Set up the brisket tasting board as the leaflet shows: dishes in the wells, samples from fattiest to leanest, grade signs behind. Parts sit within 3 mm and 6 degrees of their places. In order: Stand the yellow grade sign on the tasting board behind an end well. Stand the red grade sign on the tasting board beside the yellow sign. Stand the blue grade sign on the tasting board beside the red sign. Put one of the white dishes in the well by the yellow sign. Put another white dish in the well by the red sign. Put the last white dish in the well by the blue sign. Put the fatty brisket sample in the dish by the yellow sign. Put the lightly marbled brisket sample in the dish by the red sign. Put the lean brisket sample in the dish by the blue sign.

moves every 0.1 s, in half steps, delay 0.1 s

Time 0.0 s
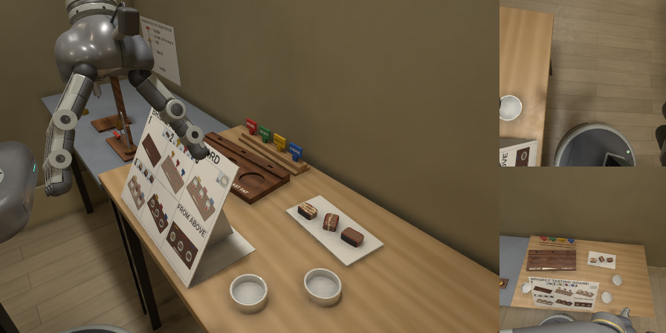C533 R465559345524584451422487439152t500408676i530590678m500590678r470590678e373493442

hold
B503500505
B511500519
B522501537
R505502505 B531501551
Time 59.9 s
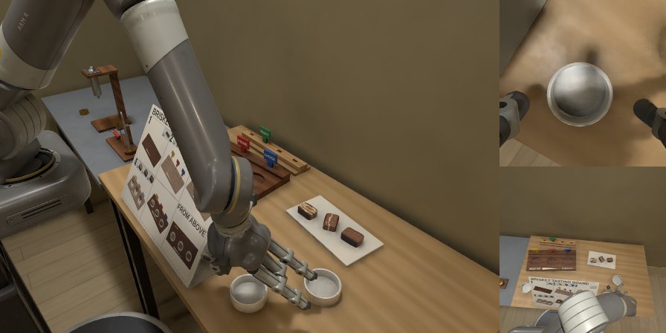C533 R499644370512597520593496464101t500436676i530624658m500561678r470625657e447498396

R500500500
R500504500t500504500m500496500
R500520500t500505500m500495500
R501534503m500495500
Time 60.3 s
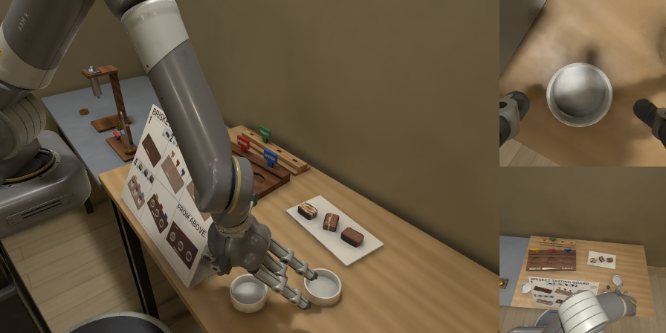C533 R500645371512597520593496464100t500437676i530624658m500560678r470625657e447498396

R499540502m500495500
R498534499t500502500m500495500
R500524500t500502500m500495500
R500514500t500503500m500495500
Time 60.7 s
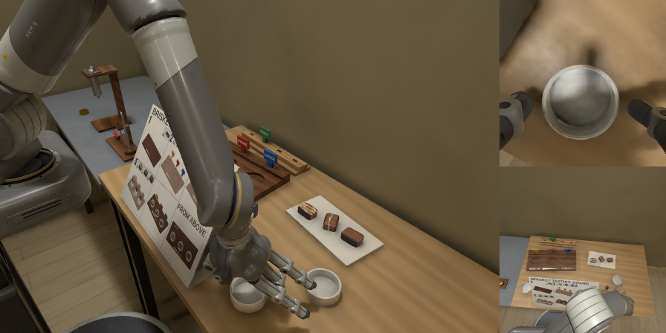C533 R500653371512597520593496464090t500441676i530624658m500554678r470625657e451503394

R500506500t500503500m500495500
Rt500503500m500495500
Rt500503500m500495500
Rt500504500m500495500
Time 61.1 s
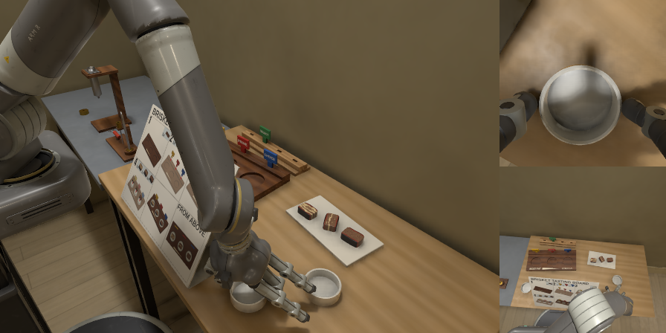C533 R500655371512597520593496464080t500444676i530624658m500548678r470625657e452504393

Rt500504500m500501500
Rt500500499m500499500
Rt500502500i500500499m500495500r500498501
Rt500505500i500497503m500488499r500493506
Rt500508500i500493506m500486498r500493506
Ri500492506m500488498r500492506
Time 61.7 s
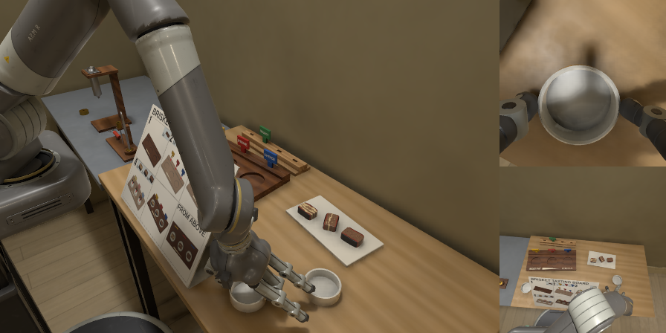C533 R500655371512597520593496464077t500446676i530621660m500545678r470622659e452504393

Rt500509499i500491507m500487498r500492506
Ri500492506r500492506
Ri500493505r500492505
Ri500496503r500492505
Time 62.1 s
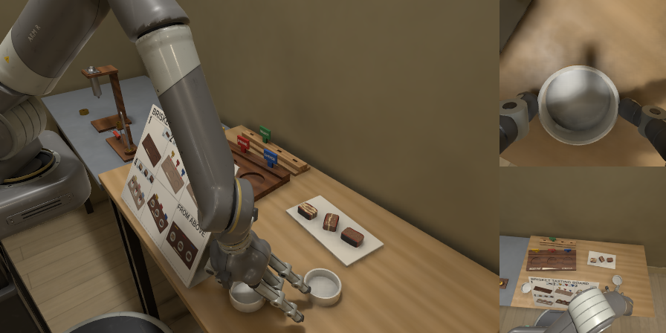C533 R500655371512597520593496464075t500446676i530612667m500544678r470613666e452504393

Rr500492505
Rr500492505
R500498500r500492505
R500494500
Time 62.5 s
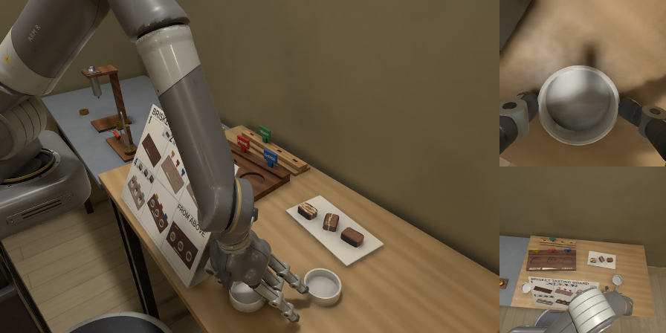C533 R500655371512597520593496464075t500446676i530608670m500544678r470604672e452504393

R500486500
R498476499
R498460499
R500440500
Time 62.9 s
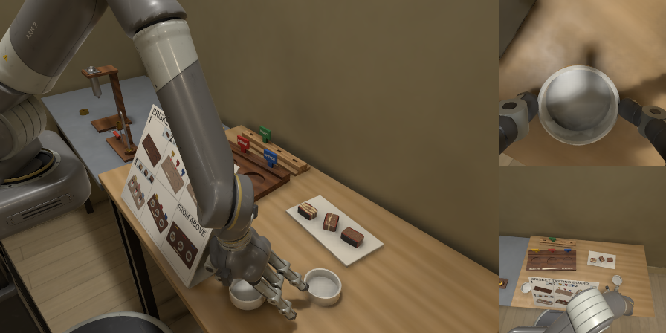C533 R500652371512597520593496464075t500446676i530608670m500544678r470598675e451502394

R501412503
R500390500499498502500
R500382500
R501380498502498501500
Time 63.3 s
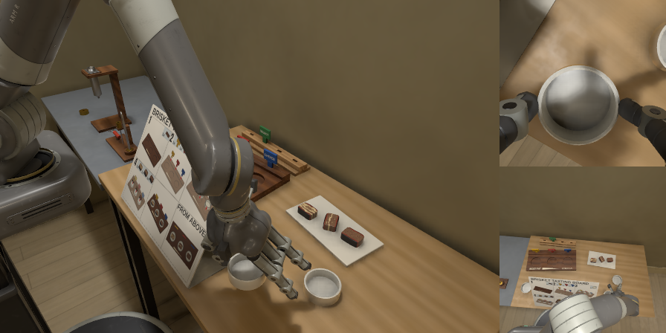C533 R500634371512597519593496464075t500446676i530608670m500544678r470598676e440493399

R501380498502498501500
R500380500
R502380501499496502500
R502380501
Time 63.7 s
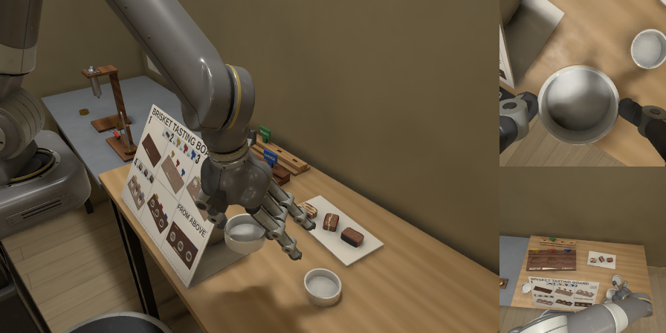C533 R500607371512597520594495465075t500446676i530608670m500544678r470598676e423483401

R503378499502498501500
R500380500502498501500
R496382511
R495388529501496503500
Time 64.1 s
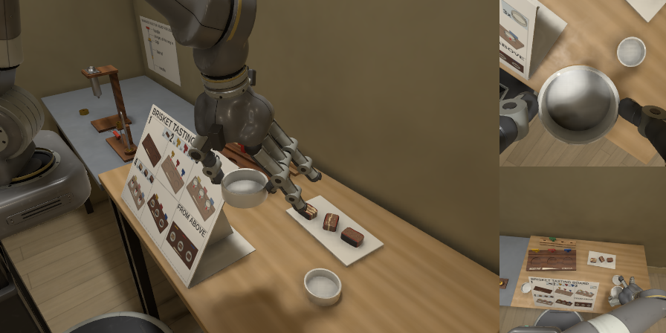C533 R499581371512597520594496467075t500446676i530608670m500544678r470598676e410478400

R485410561
R476438588500496500500
R470468607500496500500
R468488614
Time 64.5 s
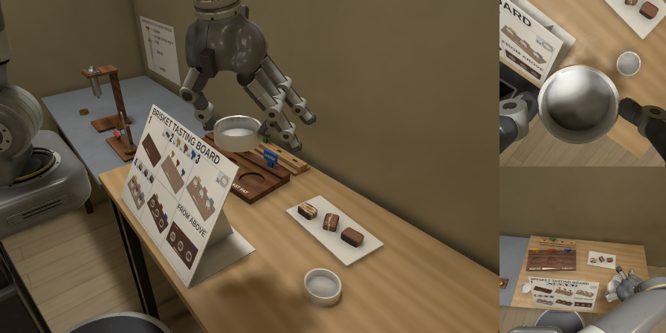C533 R496562383511597520595496469075t500446676i530608670m500544678r470598676e397475400

R470498615502498501500
R468500614502496501500
R466498614
R466498617502496501500
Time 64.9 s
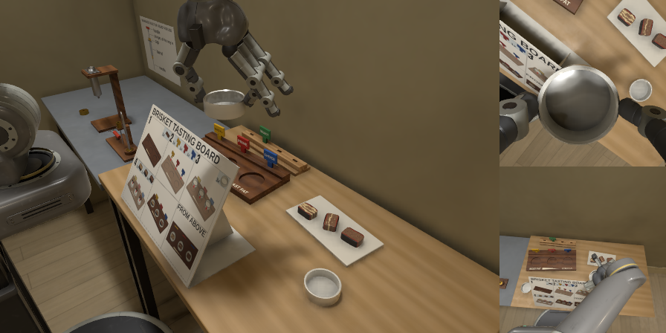C533 R489560408510597520596496471075t500446676i530608670m500544678r470598676e385474398

R467500615
R468500614500496500500
R468498614
R467498615502496501500
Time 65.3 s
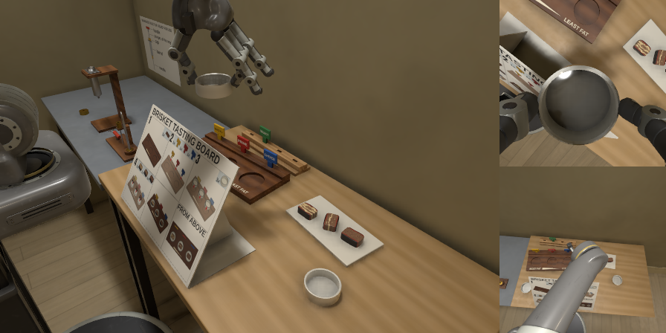C533 R482560433510598520596496473075t500446676i530608670m500544678r470598676e381474398

R467500615
R468500614503498499500
R467500613503496499500
R467498613
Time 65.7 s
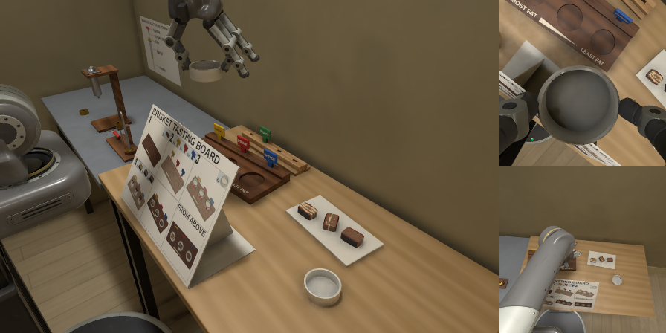C533 R475560459509597520597496475075t500446676i530608670m500544678r470598676e382474400

R468498614
R468500614500496500500
R467500615
R467500615503498499500
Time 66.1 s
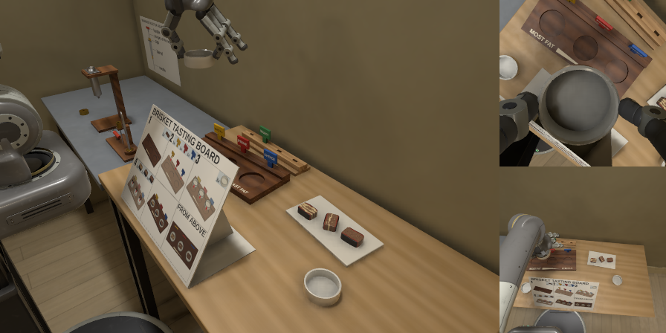C533 R467560487509598520597496478075t500446676i530608670m500544678r470598676e391475409

R468504614503498499500
R469512609503496499500
R473540598
R478572577502498501500
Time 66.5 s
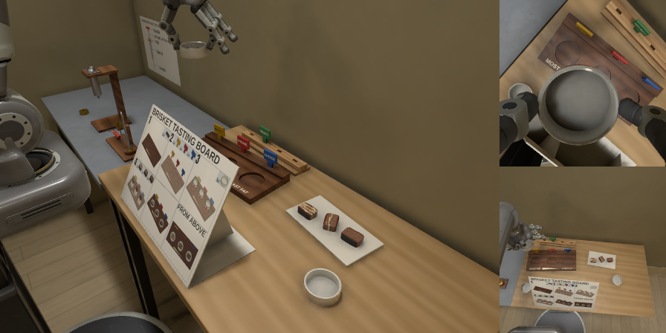C533 R461562510508598521598496479075t500446676i530608670m500544678r470598676e396477418

R487598546502498501500
R497612517503498499500
R500618500503498499500
R500620496501498498500
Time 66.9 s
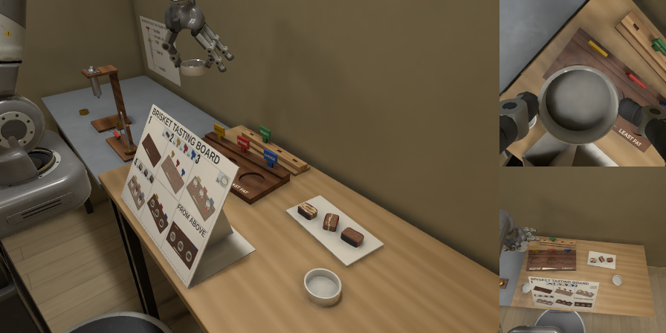C533 R457582522507598521598497481075t500446676i530608670m500544678r470598676e403480428

R502620497501498498500
R503612495
R504568493
R501522494
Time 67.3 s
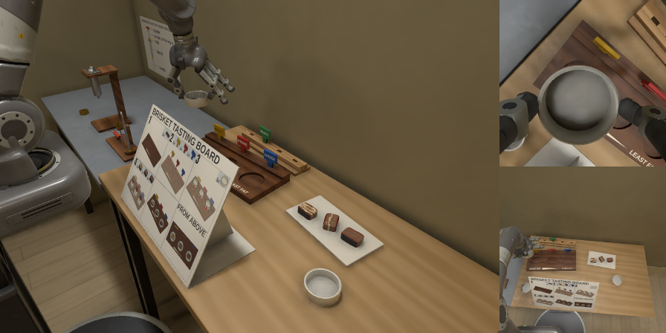C533 R457607522508597521598496482075t500446676i530608670m500544678r470598676e410485436

hold
R500498496500498500500
hold
hold
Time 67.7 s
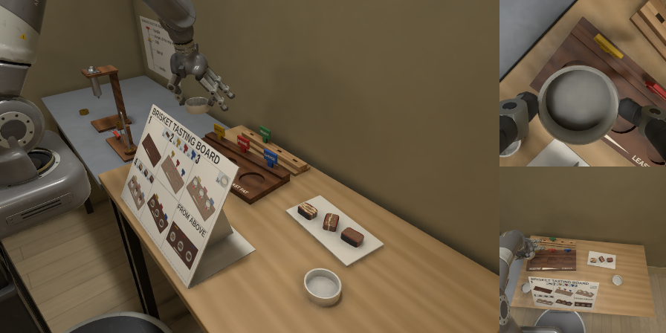C533 R457610521508597521598496483075t500446676i530608670m500544678r470598676e411485437

R500550500
R500602500
R502626501500498500500
R502618501
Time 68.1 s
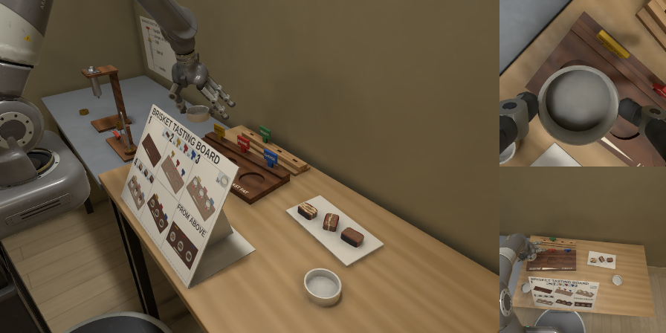C533 R457621521507597521598496483075t500446676i530608670m500544678r470598676e415489442

R499602497
R499584497
R499554497
R499524497
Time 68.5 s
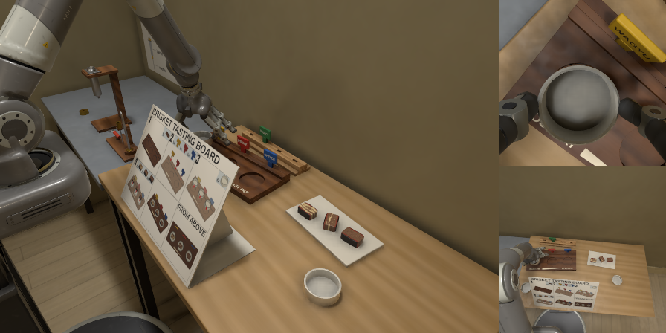C533 R458644521507597521599496484075t500446676i530608670m500544678r470598676e423499453

hold
R498500499
R500500500
hold
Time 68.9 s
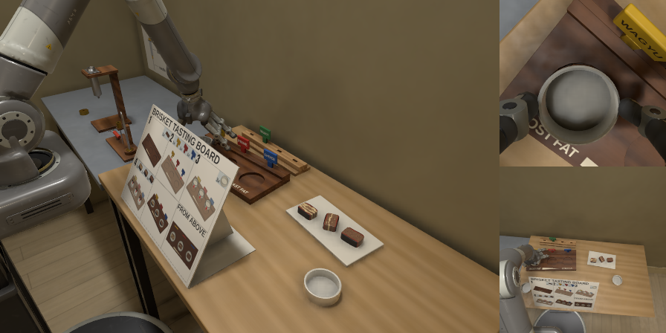C533 R457647521507597522599496484075t500446676i530608670m500544678r470598676e424501454

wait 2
R500500500
R500502500
R500506500
R500508500
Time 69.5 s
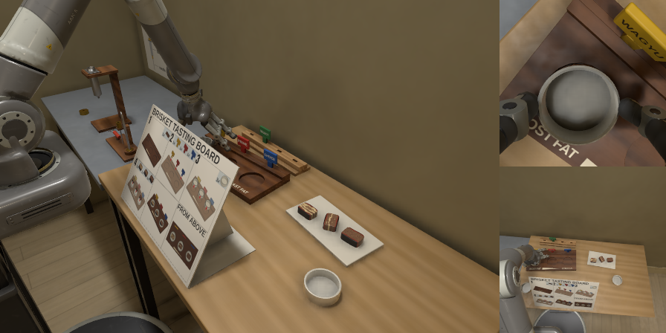C533 R458648521507597522599496484075t500446676i530608670m500544678r470598676e424501455

R500512500
R500512500
R500510500
R500506500
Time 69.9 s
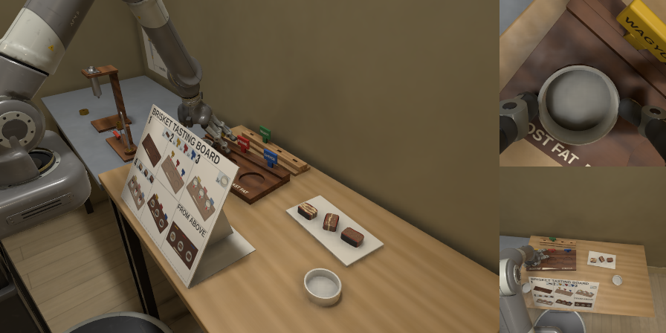C533 R458651521507597522599496484075t500446676i530608670m500544678r470598676e425502456

hold
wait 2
Rt500507500m500490499
R500498500t500502500m500497500
R500496500t500499500m500501500
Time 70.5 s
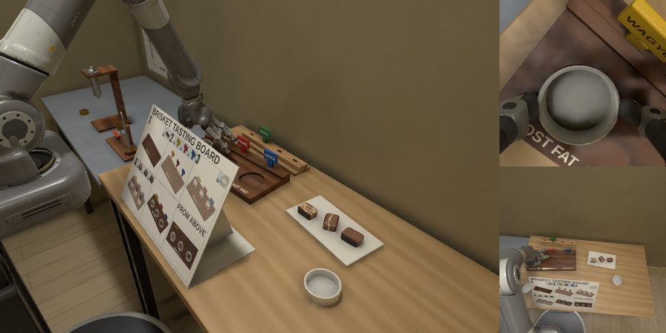C533 R458651521508597522599496484075t500446676i530608670m500545678r470598676e425503456

R500494500t500498500m500502500
R498484499t500496500m500503500
R497474498t500495500m500504500
R484466491498494499500t500489500i500508494m500514500r500513492
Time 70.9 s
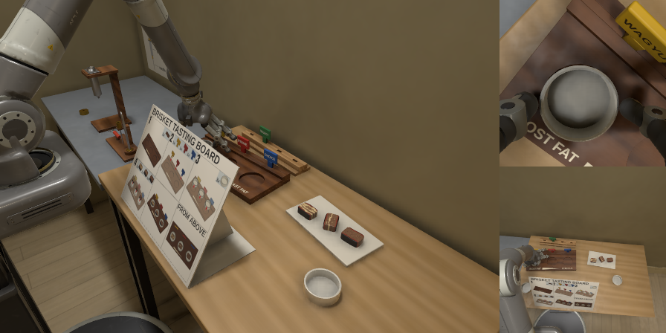C533 R457648521508597522599496484080t500444676i530608670m500547678r470598676e424502455

R469460482497488498500t500493500i500511492r500520487
R445466468492478498500t500496500i500509494r500520487
R427478458488470497500r500515489
R423488457486466496500i500506495r500509493
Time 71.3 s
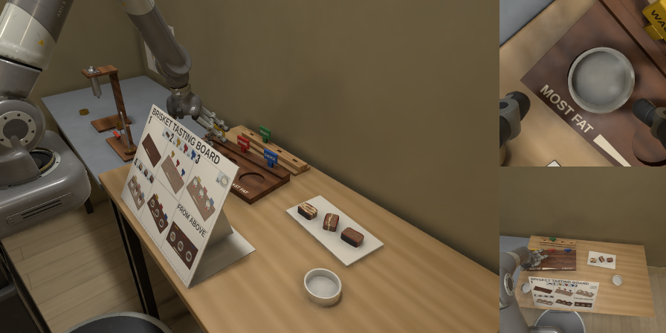C533 R448641516507598519600494496100t500437676i530616664m500560678r470617663e418495450

R425494458485466498500i500508493
R426496459485466498500r500504496
R426496459487466499500
R423498457486466501500i500502498
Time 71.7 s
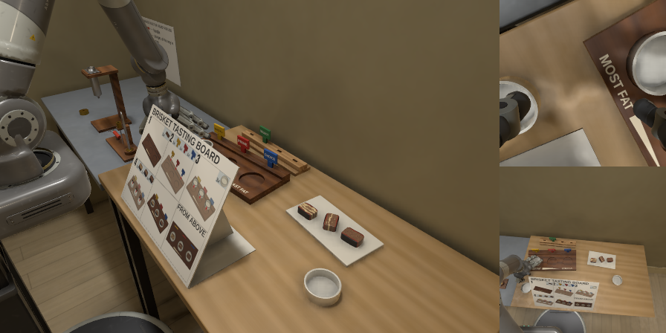C533 R431640506505599510597492523100t500437676i530623658m500560678r470622659e409490447

R422502455486468501500r500504496
R427516458490474501500r500503497
R439528466495484501500
R467524481496492502500
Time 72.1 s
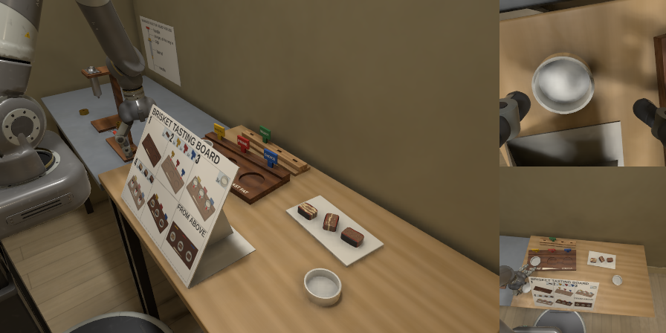C533 R415642497504600503590495544100t500437676i530624657m500560678r470621661e403487446

R490514494497498501500r500503497
hold
Rr500503497
Rr500503497
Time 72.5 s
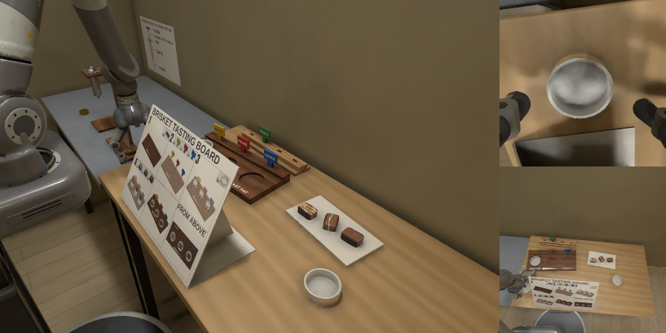C533 R412644495504600502589496546100t500437676i530624657m500560678r470619662e401488448

Rr500503497
R502504501t500504500m500496500r500506494
R501518498t500505500m500495500
R502534497
R501540498m500495500
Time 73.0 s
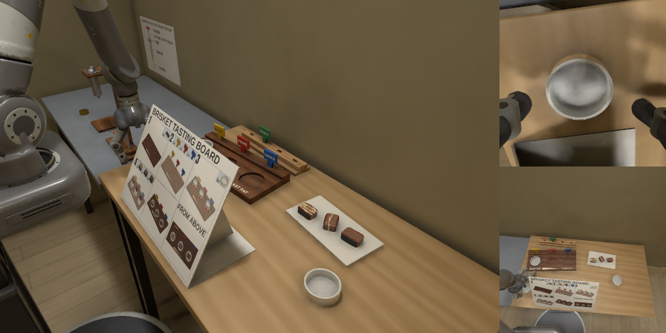C533 R412646495504600502589496546096t500439676i530624657m500558678r470618663e402489450

R500534500t500502500m500495500
R498524499t500502500m500495500
R501514498t500503500m500495500
R500506500t500503500m500495500
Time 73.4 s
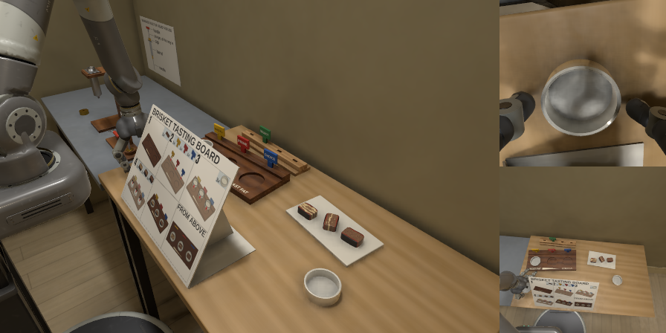C533 R412654495503600501589496546087t500442676i530624657m500552678r470619662e403493456

R500502500t500503500m500495500
Rt500505500m500495500
Rt500505500m500495500
Rt500505500m500500499
